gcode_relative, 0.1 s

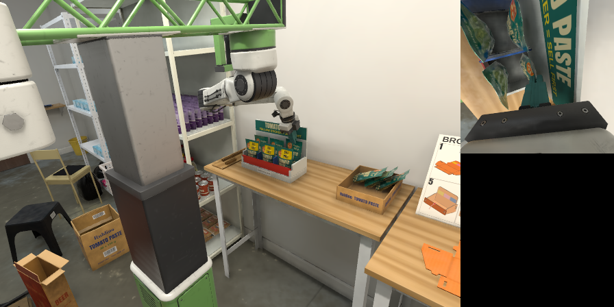R 718 86 175, 35 -2 -94, 93 -5 35, 2. Base. Camera -354 -544 631, 65 66 -38, 68 -73 -9

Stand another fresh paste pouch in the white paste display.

G91 G1 X0.2 Y0.0 Z-4.5 A0.0 B0.0 C0.0 S4.4
